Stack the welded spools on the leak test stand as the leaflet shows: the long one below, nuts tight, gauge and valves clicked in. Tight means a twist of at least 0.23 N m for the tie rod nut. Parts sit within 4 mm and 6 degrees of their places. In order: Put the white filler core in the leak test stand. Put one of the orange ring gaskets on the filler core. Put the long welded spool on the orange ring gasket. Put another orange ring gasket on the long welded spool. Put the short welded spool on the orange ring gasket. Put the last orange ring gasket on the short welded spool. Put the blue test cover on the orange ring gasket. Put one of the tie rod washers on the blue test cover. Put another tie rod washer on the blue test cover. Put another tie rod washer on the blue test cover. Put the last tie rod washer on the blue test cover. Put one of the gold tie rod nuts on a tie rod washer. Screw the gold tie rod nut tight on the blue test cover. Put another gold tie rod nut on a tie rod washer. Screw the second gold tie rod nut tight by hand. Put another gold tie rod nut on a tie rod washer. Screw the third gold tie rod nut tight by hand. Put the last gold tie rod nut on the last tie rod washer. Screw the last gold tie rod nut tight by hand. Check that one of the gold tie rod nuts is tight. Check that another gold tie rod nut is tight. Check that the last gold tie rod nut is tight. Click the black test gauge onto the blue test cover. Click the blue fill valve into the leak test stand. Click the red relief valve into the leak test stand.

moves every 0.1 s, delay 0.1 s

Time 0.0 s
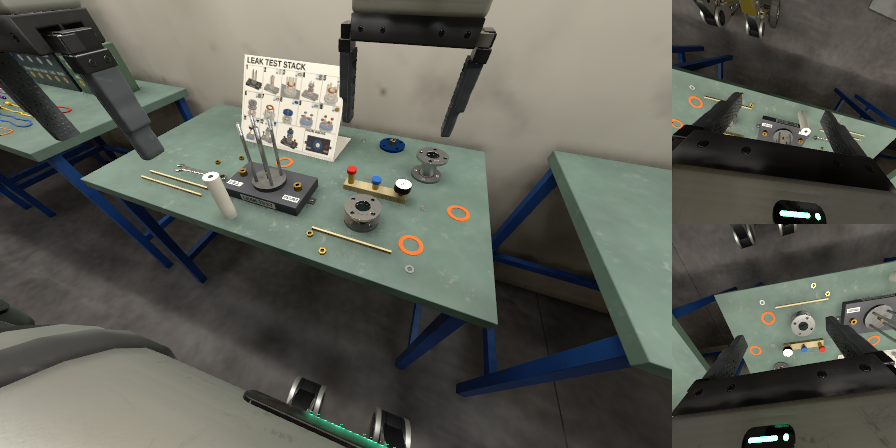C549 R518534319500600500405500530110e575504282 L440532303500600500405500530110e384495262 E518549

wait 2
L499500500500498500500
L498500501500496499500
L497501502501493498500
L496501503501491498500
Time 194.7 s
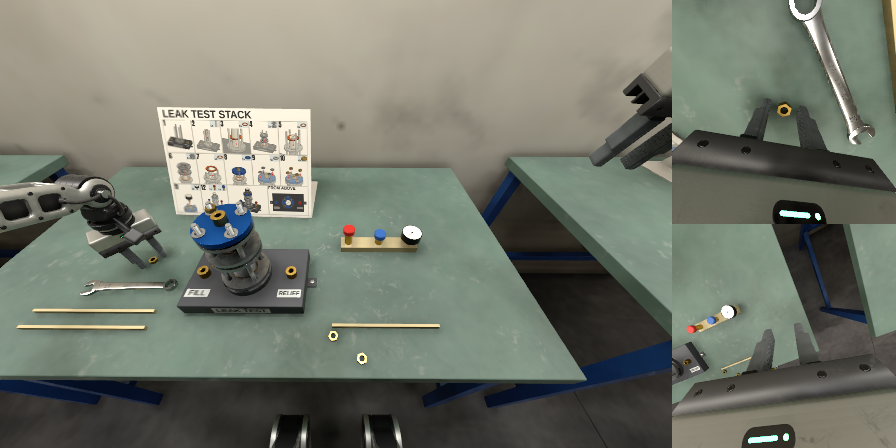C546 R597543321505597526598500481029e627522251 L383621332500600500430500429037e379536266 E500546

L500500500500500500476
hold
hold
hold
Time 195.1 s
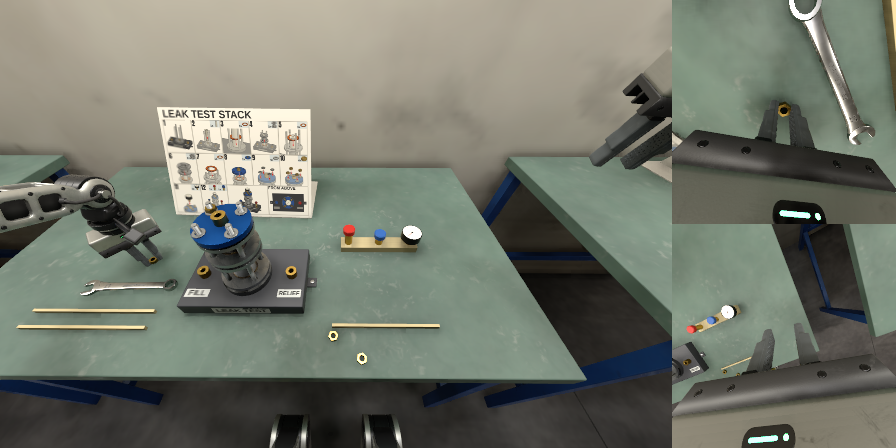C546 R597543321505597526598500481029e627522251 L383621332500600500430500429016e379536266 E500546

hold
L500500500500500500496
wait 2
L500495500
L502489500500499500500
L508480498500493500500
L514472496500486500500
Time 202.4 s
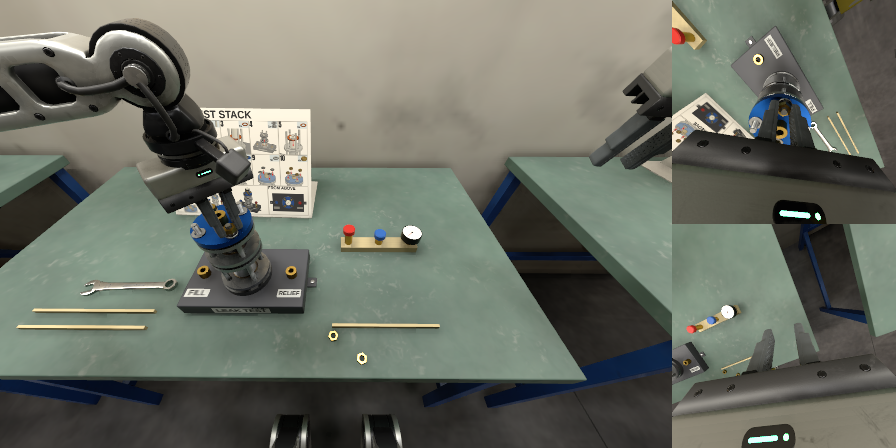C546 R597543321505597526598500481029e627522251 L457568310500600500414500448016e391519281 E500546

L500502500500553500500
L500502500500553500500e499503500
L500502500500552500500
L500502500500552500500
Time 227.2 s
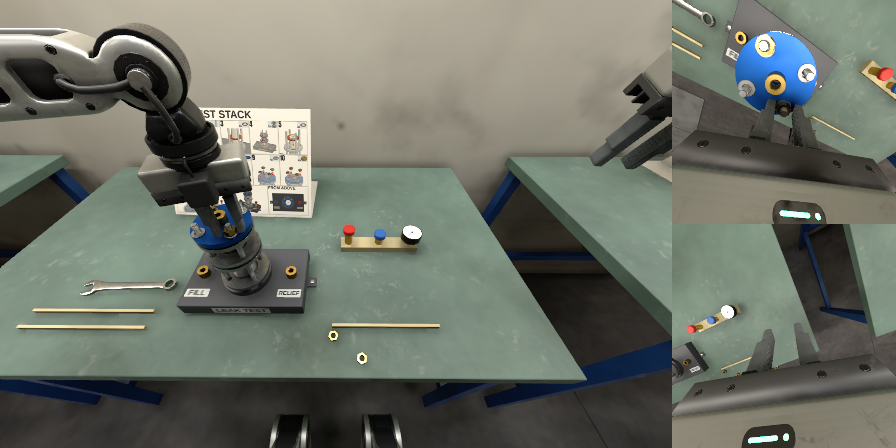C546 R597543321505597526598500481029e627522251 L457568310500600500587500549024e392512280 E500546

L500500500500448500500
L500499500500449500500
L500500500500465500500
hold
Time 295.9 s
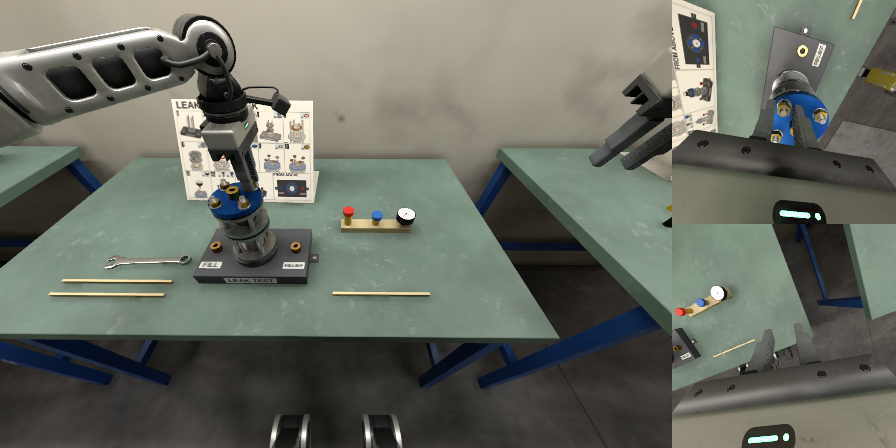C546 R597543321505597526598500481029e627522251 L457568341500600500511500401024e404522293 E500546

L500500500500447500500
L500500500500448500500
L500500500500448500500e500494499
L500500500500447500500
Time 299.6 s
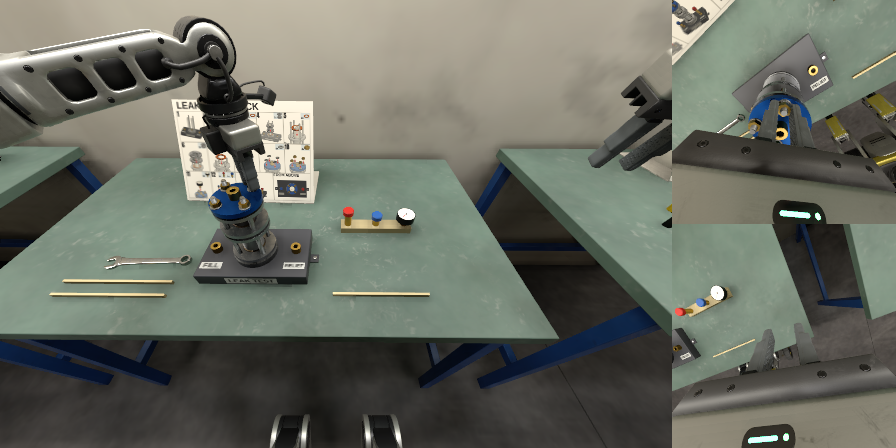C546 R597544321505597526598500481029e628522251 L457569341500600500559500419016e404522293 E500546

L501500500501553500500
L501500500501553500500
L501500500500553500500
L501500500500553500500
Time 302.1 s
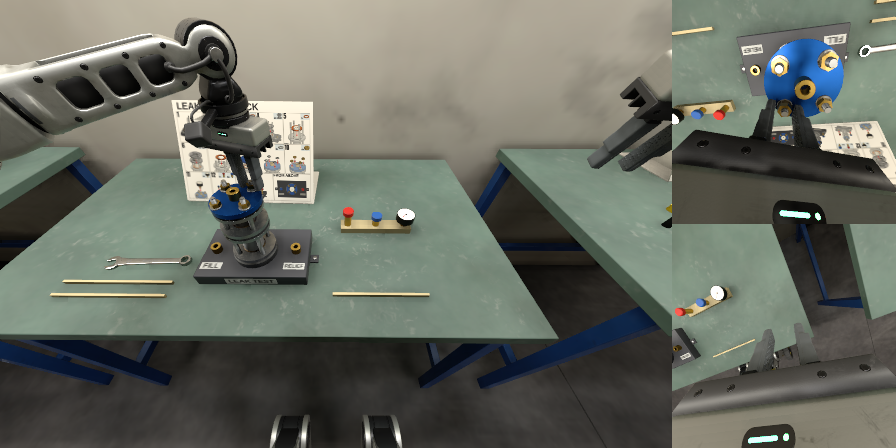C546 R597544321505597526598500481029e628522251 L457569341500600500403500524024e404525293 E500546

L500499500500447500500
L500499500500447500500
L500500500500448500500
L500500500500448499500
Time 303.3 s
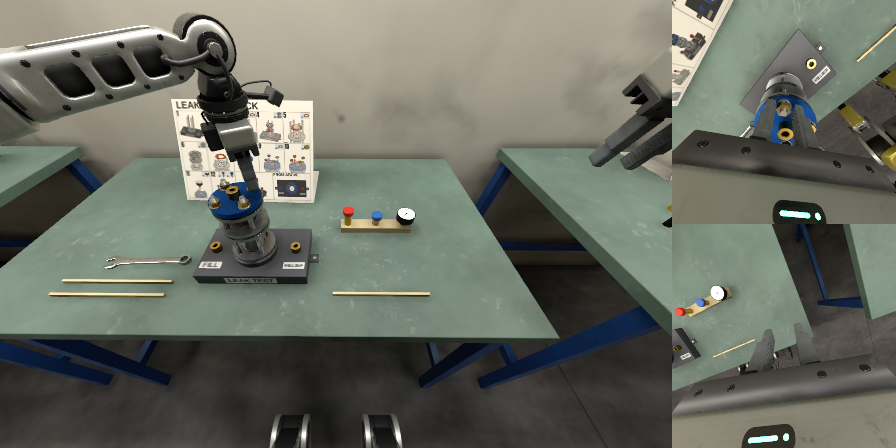C546 R597543321505597526598500481029e627522251 L457568341500600500565500424024e404521293 E500546

L500499500500448499500
L500499500500447499500
L500500500500447500500
L500500500499448500500
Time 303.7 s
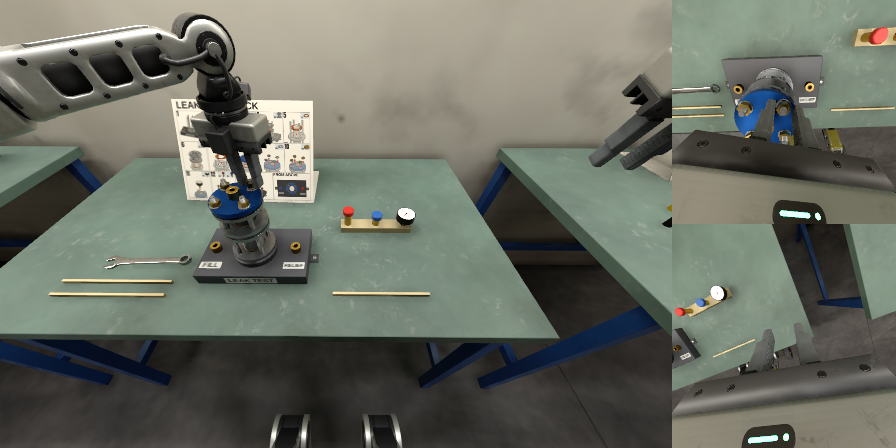C546 R597543321505597526598500481029e628522251 L457568341501600501600499494024e404520292 E500546

L500500500499448500500e500495499
L500500500500447500500
L500500500500447500500
L500500500499448500500
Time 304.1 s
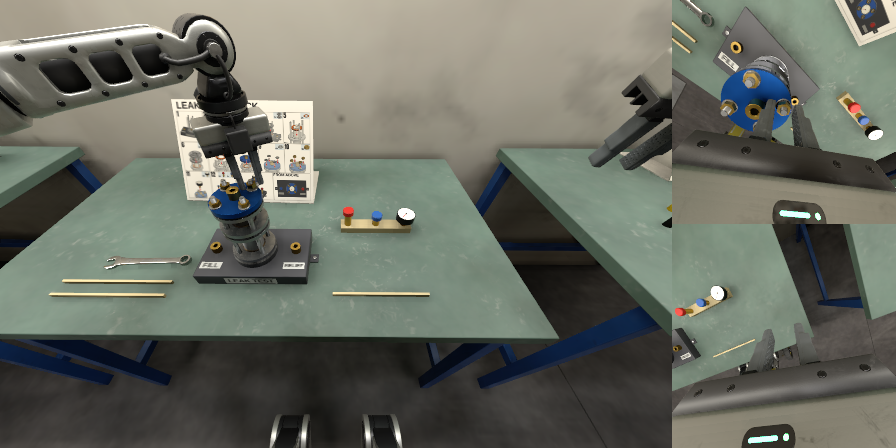C546 R597544321505597526598500481029e628522251 L458568341501600500580499560024e404519292 E500546

L500499500500448500500
L500499500500449500500
L500500500500465500500e500495499
L500501500500486500500
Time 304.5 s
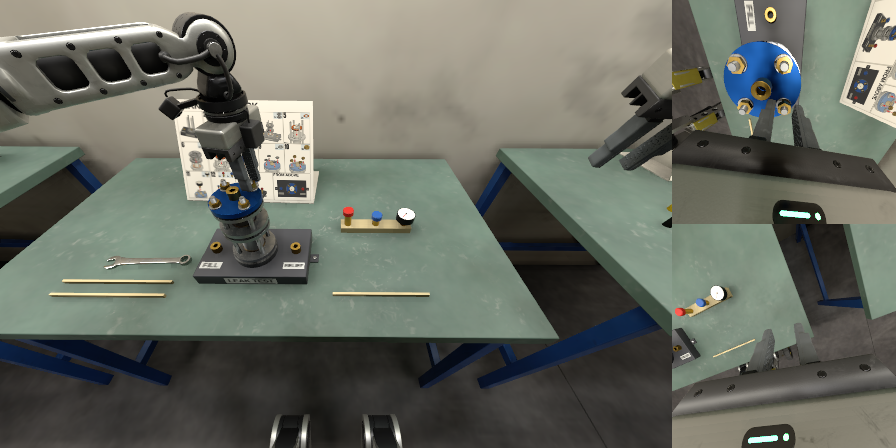C546 R597544321505597526598500481029e628522251 L457568341500600501513499599024e404518292 E500546

L500500500
hold
hold
L500500500500500500489
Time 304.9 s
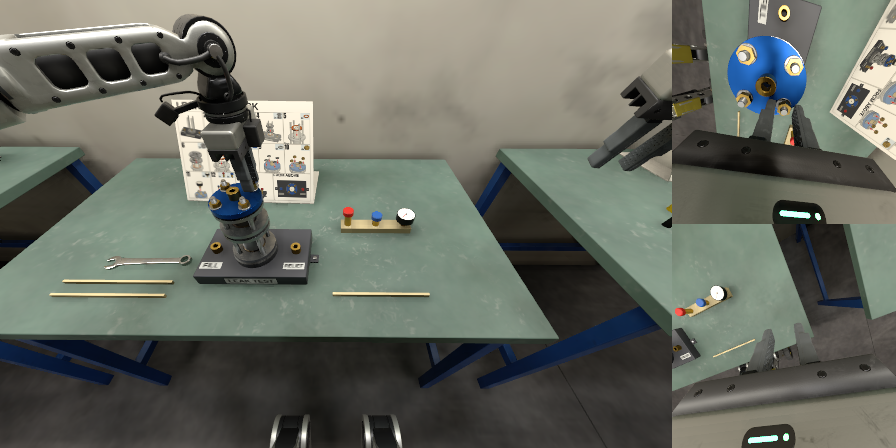C546 R597544321505597526598500481029e628522251 L457568341500600501501499600024e404517292 E500546

hold
hold
hold
L500500500500502500496
L500500500500519500500
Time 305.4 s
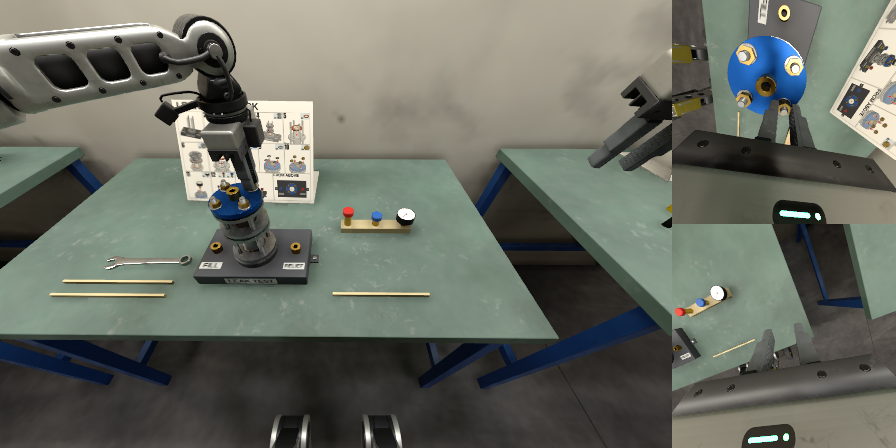C546 R597544321505597526598500481029e628522251 L457568341500600501501499600016e404517292 E500546

L500500500500539500500
L500500500500550500500
L500500500500552500500
L500500500500552500500
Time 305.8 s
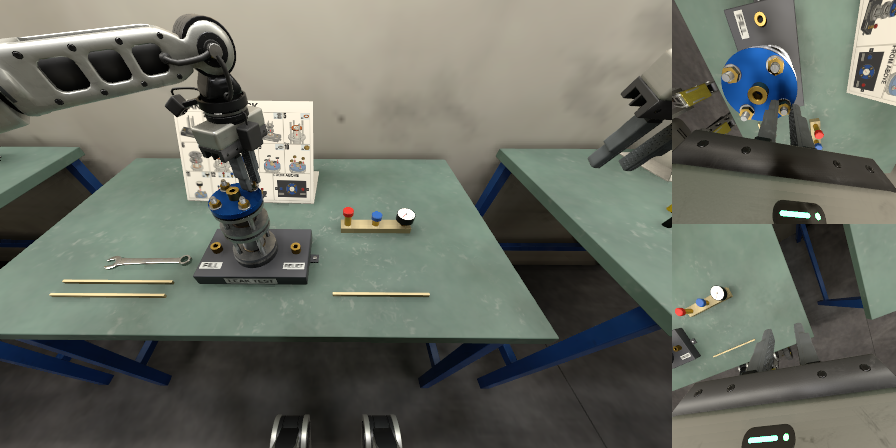C546 R597544321505597526598500481029e628522251 L457568341501600500557500582016e404519292 E500546

L500500500500553500500
L500500500501553500500
L500500500501552500500e500500500
L500500500500552500500
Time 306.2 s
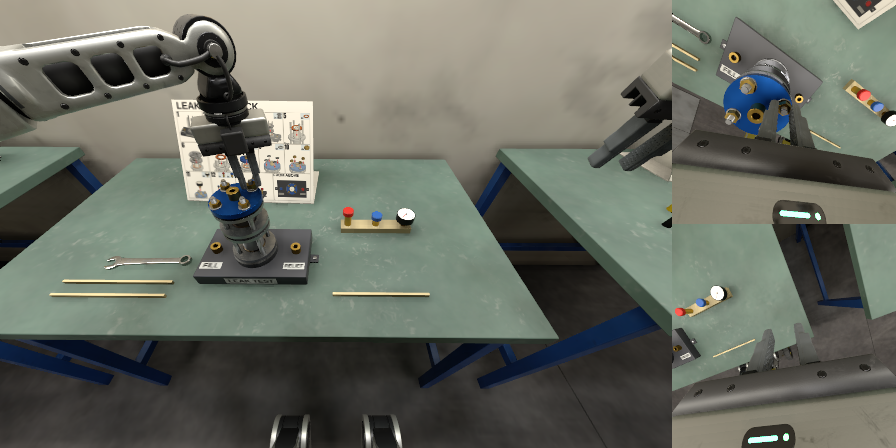C546 R597544321505597526598500481029e628522251 L457568341501600500597499525016e404520292 E500546

L500500500500553500500
L501500500501553500500
L501500500501553500500
L501500500500553500500
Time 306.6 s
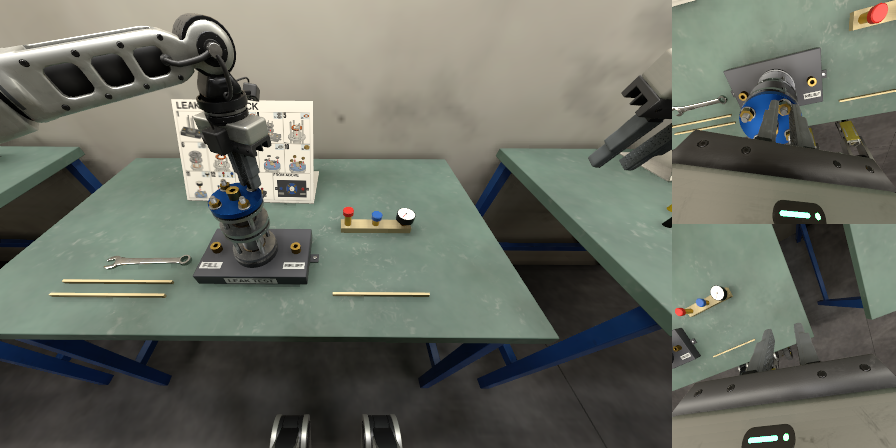C546 R597544321505597526598500481029e628522251 L457568341500600500585500448016e404521293 E500546

L501500500500553500500
L501500500500552500500
L501500500500552500500e500500500
L501500500500553500500
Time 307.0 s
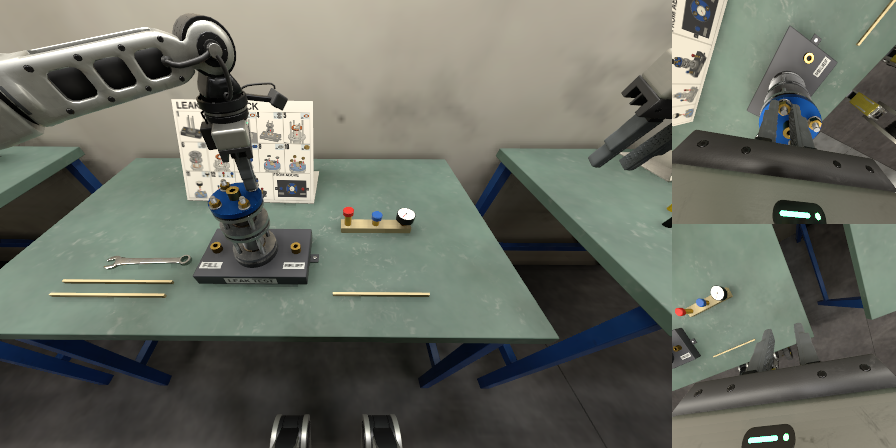C546 R597544321505597526598500481029e628522251 L457568341500600500512500401016e404522293 E500546

L501500500500553500500
L501500500500553500500
L501500500500553500500
L501500500500553500500
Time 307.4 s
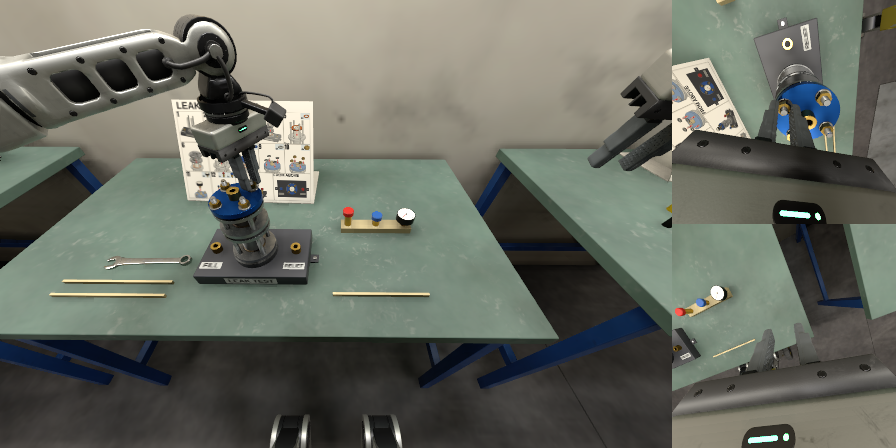C546 R597544321505597526598500481029e628522251 L457569341500600500444500417016e404523293 E500546

L501500500500552500500
L501500500500552500500e498499498
L501500500500553500500
L501500500500553500500
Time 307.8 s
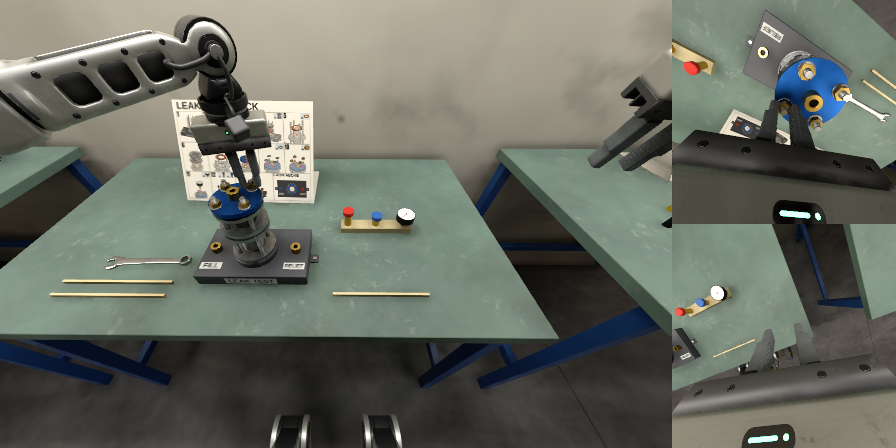C546 R597544321505597526598500481029e628522251 L457568341500600500402500482016e405524293 E500546

L500500500500551500500
L500500500500535499500
hold
L500500500500502500500
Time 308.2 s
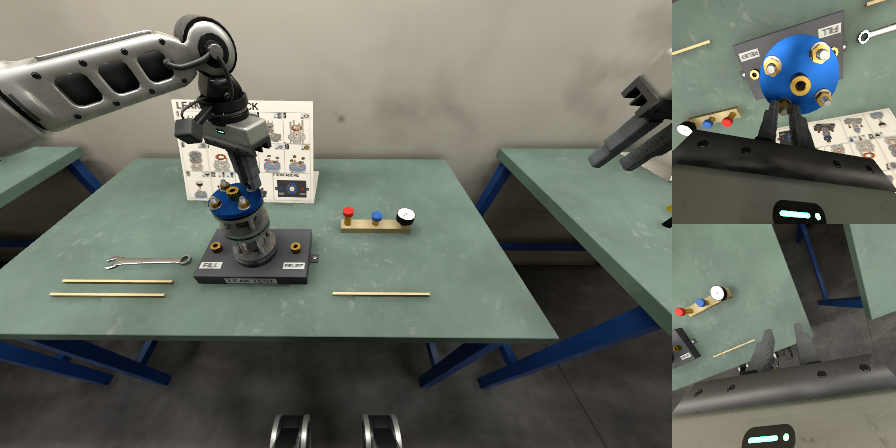C546 R597544321505597526598500481029e628522251 L457568341501600500414500551016e404525293 E500546

hold
L500500500500500500515
L500500500500500500508
hold
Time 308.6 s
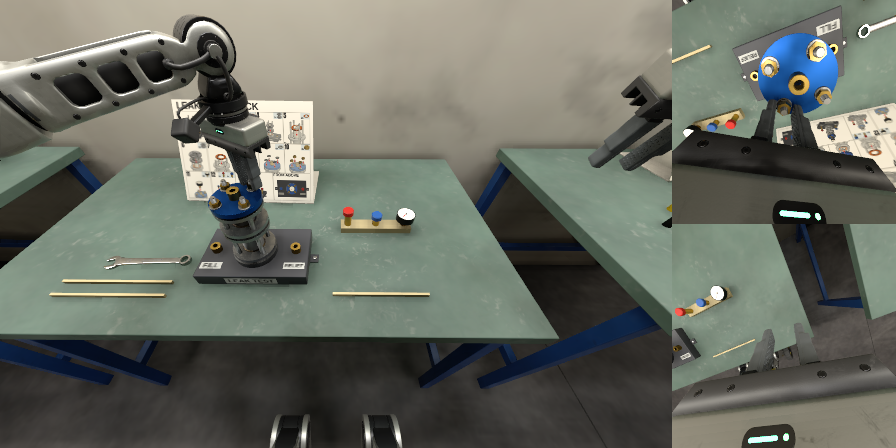C546 R597544321505597526598500481029e628522251 L457568341501600500414501551031e404525293 E500546

hold
L500500500500498500500
L500500500500482500500
L500500500500461500500
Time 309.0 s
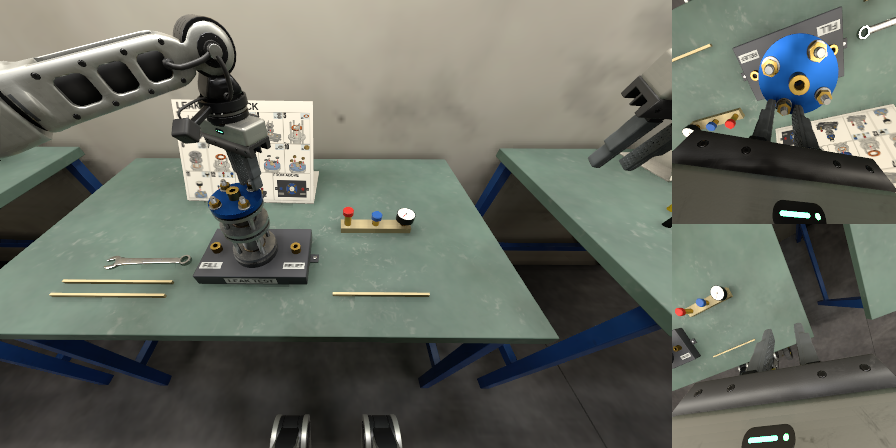C546 R597544321505597526598500481029e628522251 L457568341501600500412501547024e404525293 E500546

L500500500500450500500
L500500500500448500500
L500500500500447500500e500494499
L500500500500447500500
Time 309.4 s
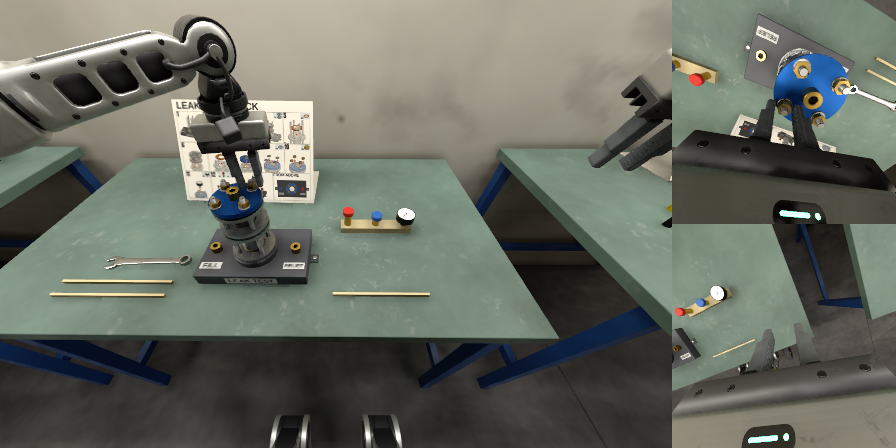C546 R597544321505597526598500481029e628522251 L457569341500600500403500475024e404524293 E500546

L500500500500447500500
L500500500500448499500
L500500500500448499500
L500500500499447500500
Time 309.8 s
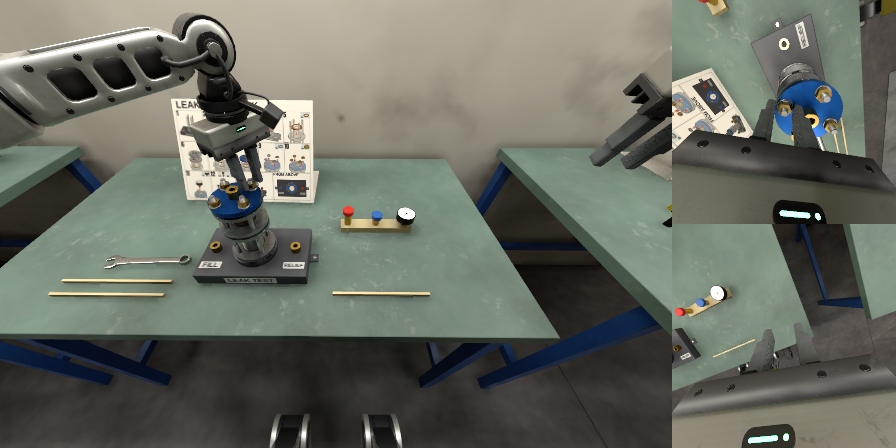C546 R597543321505597526598500481029e627522251 L457568341501600501451501413024e404522293 E500546

L500500500499447500500
L500500500500448500500
L500500500500448500500
L500500500500447500500e499496499
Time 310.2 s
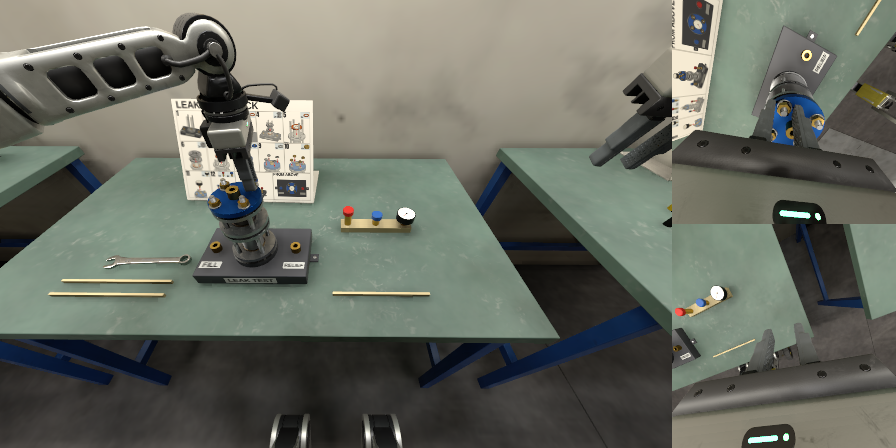C546 R597543321505597526598500481029e627522251 L457568341500600500529500404024e404522293 E500546

L500500500500447500500
L500500500500447500500
L500501499500448500500
L500501500500448500500
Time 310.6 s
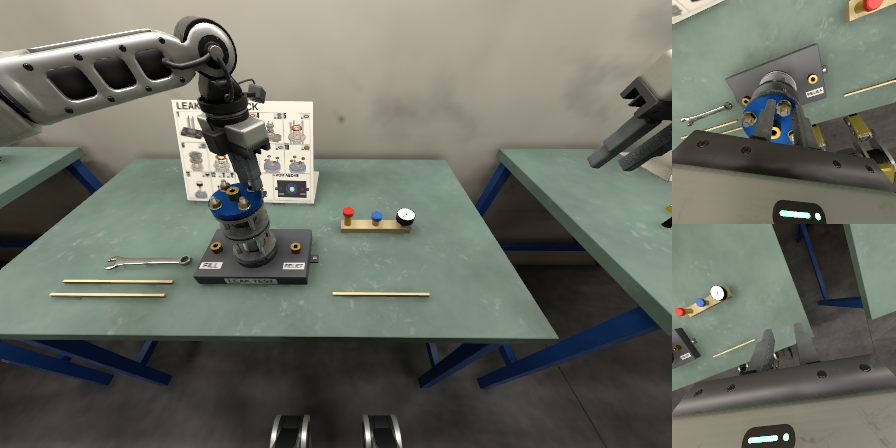C546 R597544321505597526598500481029e628522251 L457569341500600501593500464024e404521293 E500546

L500500500500447500500e500495499
L500500500500447499500
L500500500500448499500
L500500500499448500500
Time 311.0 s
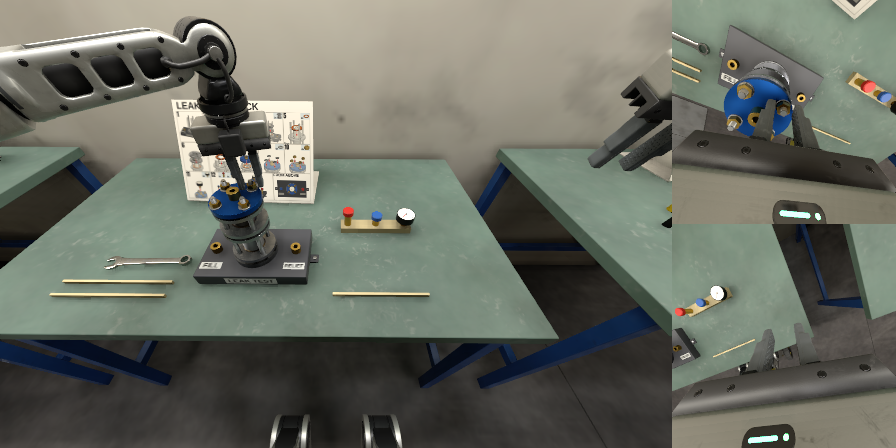C546 R597544321505597526598500481029e628522251 L457569341501600501594499533024e404520292 E500546

L500500500499447500500
L500500500500447500500
L500500500500447500500e501493499
L500500500499449500500
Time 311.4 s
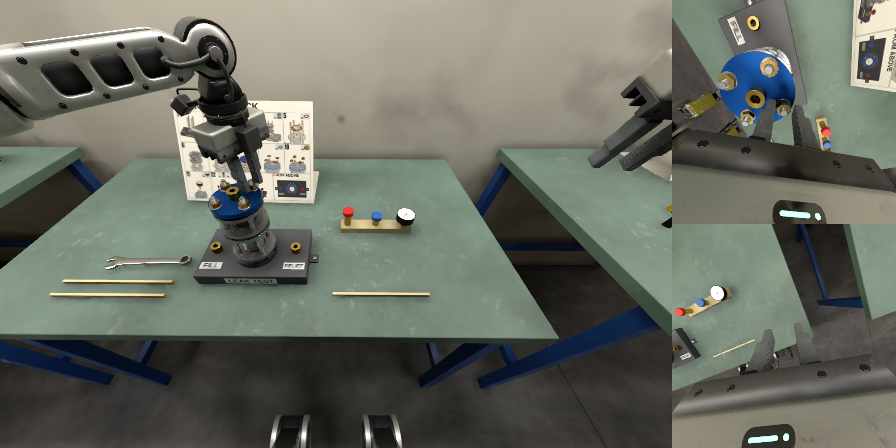C546 R597544321505597526598500481029e628522251 L457569341500600500532499595024e404518292 E500546

L500500500500466500500
L500500500500487500500
hold
hold
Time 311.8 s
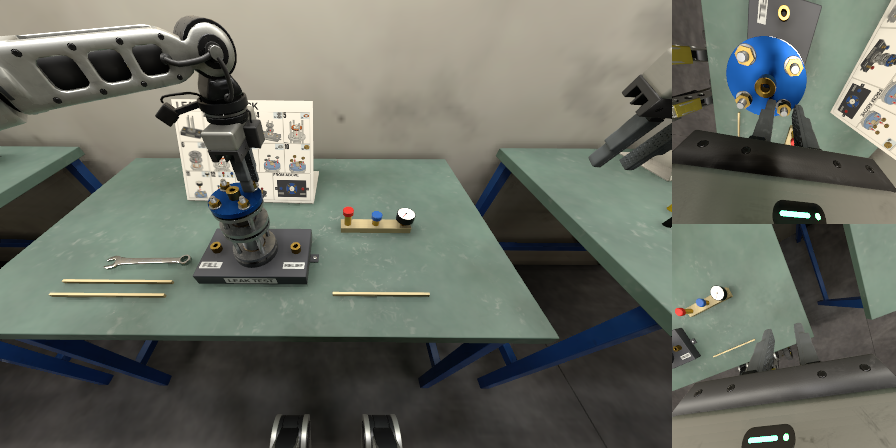C546 R597544321505597526598500481029e628522251 L457569341500600500501500600024e404517292 E500546

L500500500500500500489
hold
L500500500
hold
L500500500500502500496
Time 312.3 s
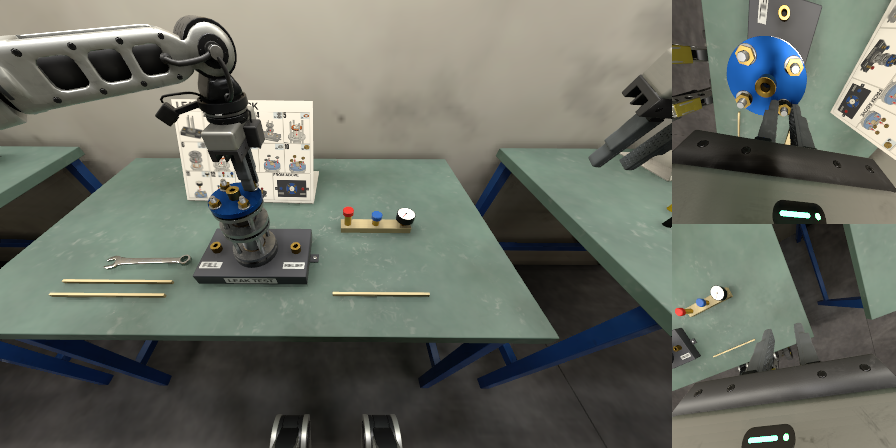C546 R597544321505597526598500481029e628522251 L457569341500600500501500600016e404517292 E500546

L500500500500518500500
L500500500500539500500
L500500500500550500500
L500500500500552500500
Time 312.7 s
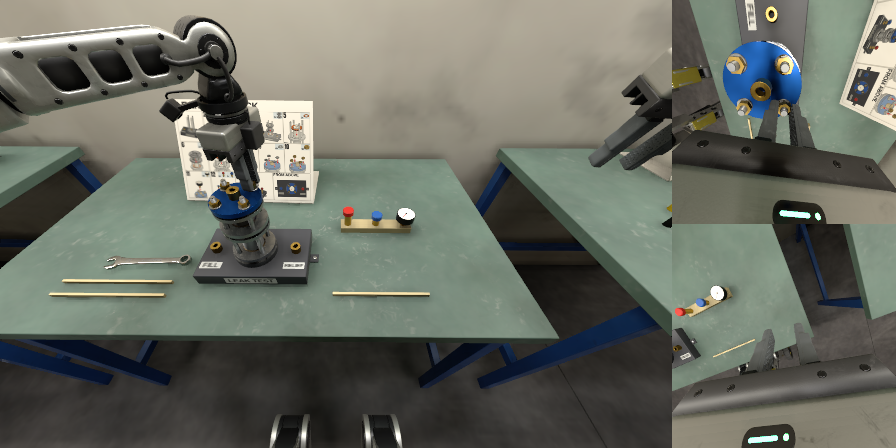C546 R597544321505597526598500481029e628522251 L457569341501600500531500595016e404518292 E500546

L500500500500553500500
L500500500501553500500
L500500500501552500500
L500500500500552500500
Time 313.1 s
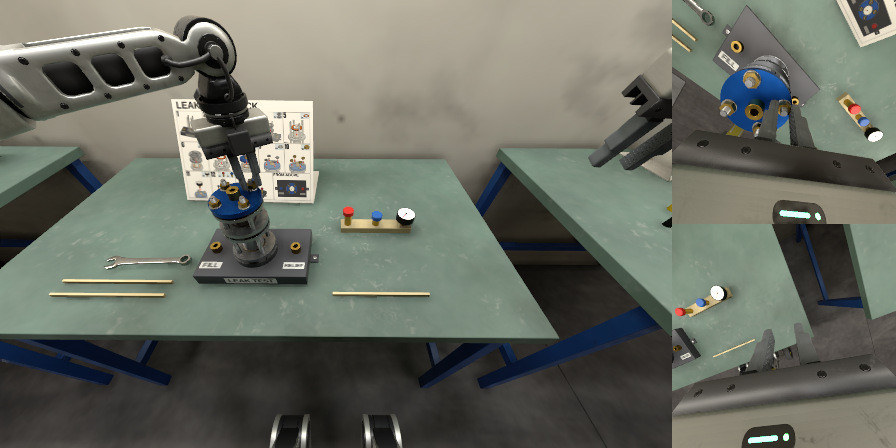C546 R597544321505597526598500481029e628522251 L457569341500600500590500544016e404520292 E500546

L500500500500553500500e500500500
L500500500501553500500
L501500500501553500500
L501500500500553500500
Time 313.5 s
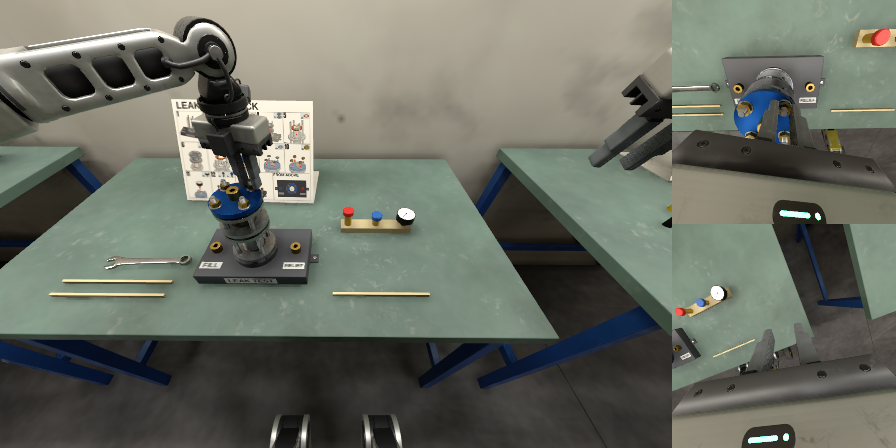C546 R597544321505597526598500481029e628522251 L457569341500600500594500466016e404521292 E500546

L501500500500552500500
L501500500500552500500
L501500500500553500500
L501500500500553500500e500500500
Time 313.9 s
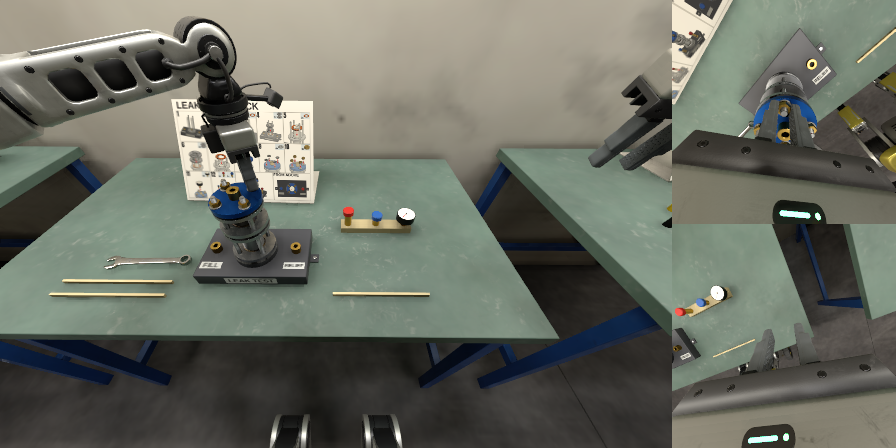C546 R597544321505597526598500481029e628522251 L457569341500600500541500409016e404522293 E500546

L501500500500553500500
L501500500500553500500
L501500500500552500500
L501500500501552500500
